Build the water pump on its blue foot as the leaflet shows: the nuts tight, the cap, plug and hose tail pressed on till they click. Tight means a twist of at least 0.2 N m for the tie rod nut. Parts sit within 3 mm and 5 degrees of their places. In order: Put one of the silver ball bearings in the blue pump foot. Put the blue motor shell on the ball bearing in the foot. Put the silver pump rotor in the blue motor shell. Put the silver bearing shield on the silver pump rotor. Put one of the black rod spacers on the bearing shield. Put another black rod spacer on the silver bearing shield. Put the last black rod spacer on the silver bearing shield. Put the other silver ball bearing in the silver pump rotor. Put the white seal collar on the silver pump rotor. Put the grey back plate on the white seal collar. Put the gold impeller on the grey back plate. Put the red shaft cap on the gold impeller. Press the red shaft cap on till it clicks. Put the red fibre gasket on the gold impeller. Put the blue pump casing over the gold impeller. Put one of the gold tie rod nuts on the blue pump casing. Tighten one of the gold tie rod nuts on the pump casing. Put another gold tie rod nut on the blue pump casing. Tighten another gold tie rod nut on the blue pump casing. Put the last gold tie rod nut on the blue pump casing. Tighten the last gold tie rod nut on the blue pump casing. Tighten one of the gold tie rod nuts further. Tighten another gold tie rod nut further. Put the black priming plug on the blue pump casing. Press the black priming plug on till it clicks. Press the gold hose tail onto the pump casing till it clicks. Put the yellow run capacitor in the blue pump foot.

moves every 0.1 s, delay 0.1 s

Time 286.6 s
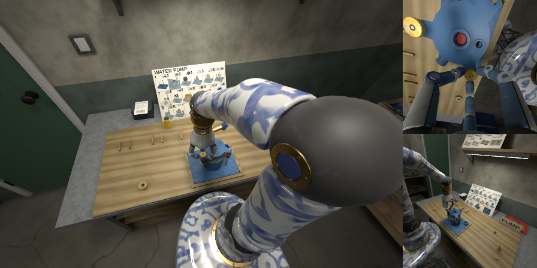C551 R498631335500600500499500400023t500481647i519511647m483510646e526527270

Rt500501500
Rt500499500m502499500
Rt500505497i493496497m505497497
Rt500510496i488493495m509494495
Rt500511496i488493495m510494495
R501499500500504500500t500509496
R501499500500524500500
R501500501500544500500
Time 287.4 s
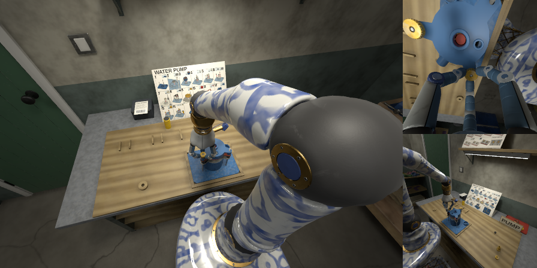C551 R498631335500600500491500400020t500484647i518511646m486508646e526527270

R501500501500554501500t500509496i489493495m510494495
R501499500500556501500t500510495i487492493m512493493
R501499500500556501500t500512495i485491493m513492493
R501500500499557500500t500512494i485491492m513491492
R501499500499557500500
